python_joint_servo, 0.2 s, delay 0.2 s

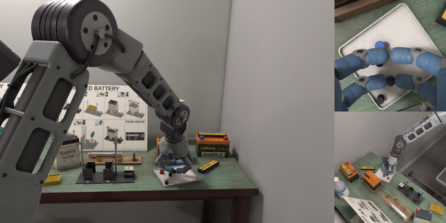R joints -51 26 102 18 29 55, 693 521 36, 13 41 -91, 95 -32 -1, 1, tips 18 -9 130, 18 8 130, -18 13 131, -18 -13 131. Torso joints 213. Camera 565 -302 454, 11 96 -25, 99 -10 4
arm.servo_j([-0.889, 0.451, 1.787, 0.321, 0.515, 0.963])
arm.gripper.move(0.001)
arm.move_thumb(0.018, -0.009, 0.130)
arm.move_index(0.018, 0.008, 0.130)
arm.move_middle(-0.018, 0.013, 0.131)
arm.move_ring(-0.018, -0.013, 0.131)
torso.move(0.213)

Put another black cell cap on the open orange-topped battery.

arm.servo_j([-0.997, 0.477, 1.605, -0.028, 0.607, 1.630])
arm.gripper.move(0.000)
arm.move_thumb(0.018, -0.007, 0.130)
arm.move_index(0.018, 0.003, 0.129)
arm.move_middle(-0.018, 0.010, 0.129)
arm.move_ring(-0.018, -0.010, 0.130)
